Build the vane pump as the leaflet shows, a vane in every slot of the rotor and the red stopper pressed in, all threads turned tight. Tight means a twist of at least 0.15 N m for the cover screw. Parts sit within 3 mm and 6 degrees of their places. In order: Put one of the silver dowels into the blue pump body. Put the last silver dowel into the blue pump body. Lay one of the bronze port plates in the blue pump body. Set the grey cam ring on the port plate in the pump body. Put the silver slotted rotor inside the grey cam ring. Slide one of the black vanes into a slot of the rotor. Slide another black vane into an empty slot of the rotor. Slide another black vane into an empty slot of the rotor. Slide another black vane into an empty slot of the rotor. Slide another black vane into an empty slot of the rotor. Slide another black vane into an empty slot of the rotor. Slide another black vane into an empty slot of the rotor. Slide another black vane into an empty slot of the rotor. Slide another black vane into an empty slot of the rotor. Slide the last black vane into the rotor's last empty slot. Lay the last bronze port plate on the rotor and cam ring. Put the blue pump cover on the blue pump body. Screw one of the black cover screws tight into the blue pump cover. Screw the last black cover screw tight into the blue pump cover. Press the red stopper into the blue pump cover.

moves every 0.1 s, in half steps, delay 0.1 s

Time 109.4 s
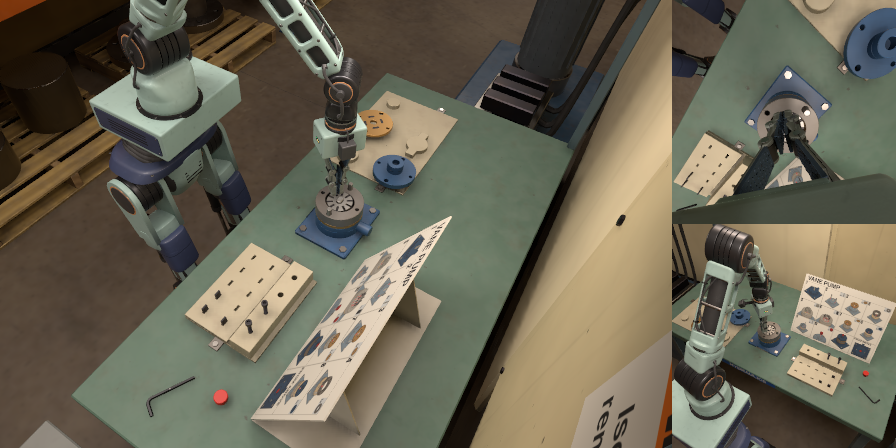C552 R512709441499600501593501538003e456571451

R500502500
hold
hold
R500500500500500500510
R500500500500500500507
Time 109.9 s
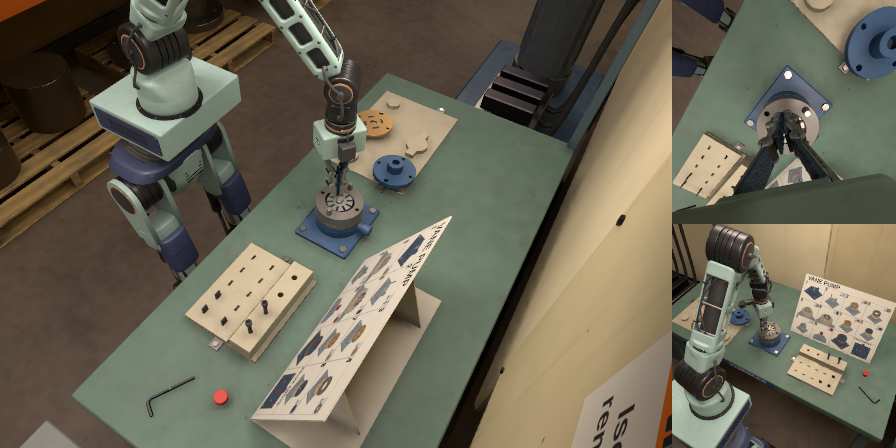C552 R512709441499600500593501538003e457572451

hold
hold
hold
hold
R500486500
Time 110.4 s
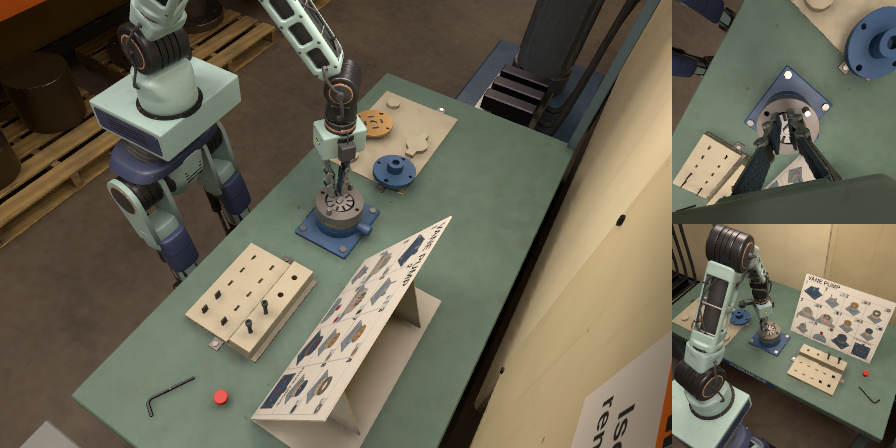C552 R512709441499600500593501538013e457572451

R497474497500502500503
R484464485500508500503
R469464469500514500500
R449474451500522500500
